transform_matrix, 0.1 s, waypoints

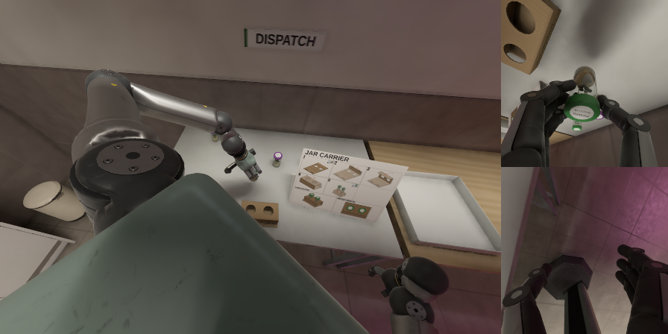R 409 -277 126, 1 -25 -97, -45 -87 22, 101, tips 0 -60 145, 23 58 147, 0 58 147, -23 58 147. L 423 364 170, 33 -11 -94, 29 96 -1, 40, tips 0 27 144, 23 -21 146, 0 -31 147, -23 -21 146. Base. Head 45 54. Camera 104 53 817, 41 41 -82, 71 -70 0
right matrix: 0.894 -0.447 0.009 0.409 -0.430 -0.866 -0.255 -0.277 0.122 0.224 -0.967 0.126; gripper: 0.101; thumb: 0.000 -0.060 0.145; index: 0.023 0.058 0.147; middle: 0.000 0.058 0.147; ring: -0.023 0.058 0.147
left matrix: -0.899 0.287 0.330 0.423 0.265 0.958 -0.109 0.364 -0.347 -0.010 -0.938 0.170; gripper: 0.040; thumb: 0.000 0.027 0.144; index: 0.023 -0.021 0.146; middle: 0.000 -0.031 0.147; ring: -0.023 -0.021 0.146
base: 0.000 0.000 0.000
head: 0.791 0.951

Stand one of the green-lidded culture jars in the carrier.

right matrix: 0.894 -0.447 0.009 0.409 -0.431 -0.867 -0.253 -0.278 0.121 0.222 -0.968 0.125; middle: 0.000 0.057 0.147; ring: -0.023 0.056 0.148
left matrix: -0.880 0.344 0.328 0.412 0.316 0.939 -0.136 0.336 -0.355 -0.015 -0.935 0.169; gripper: 0.025; thumb: 0.000 0.014 0.140; index: 0.023 -0.018 0.145; middle: 0.000 -0.014 0.143; ring: -0.023 -0.019 0.145
